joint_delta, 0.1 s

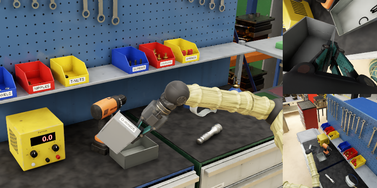R joints 141 86 61 123 86 72 129, 654 -465 162, 63 10 -77, -78 5 -63, 3. Torso joints 613. Camera 383 798 877, 18 -90 -39, -98 -20 2

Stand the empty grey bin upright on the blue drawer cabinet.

R496457491501457530481498
